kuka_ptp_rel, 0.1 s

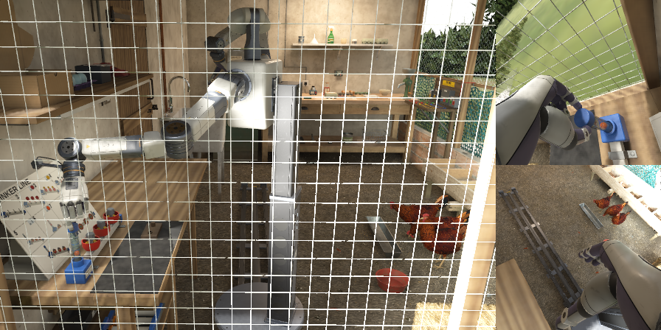R joints -17 142 51 139 -48 98 28, 300 -251 1349, 38 -8 -92, -61 -77 -18, 96, tips 15 -12 123, 21 106 124, 4 106 125, -13 107 122, -28 104 102. L joints 16 66 -8 61 29 -94 101, 368 770 1040, 0 0 -100, 57 -82 0, 17, tips 15 -25 124, 15 -69 125, 6 -44 72, -10 -40 63, -22 -40 57. Torso joints 895. Base. Camera -456 1618 1571, 29 -91 -31, -95 -31 1

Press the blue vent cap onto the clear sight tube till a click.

R: PTP_REL {A1 -0.03, A2 0.06, A3 0.02, A4 -0.04, A5 0.01, A6 -0.01, A7 0.00}
L: PTP_REL {A1 0.06, A2 0.32, A3 0.20, A4 0.33, A5 0.15, A6 -0.46, A7 -0.18}
L: GRIP(18.2)
L: SET_thumb({thumb_x 0.0, thumb_y 3.1, thumb_z 0.0})
L: SET_index({index_x 0.0, index_y -3.1, index_z 0.1})
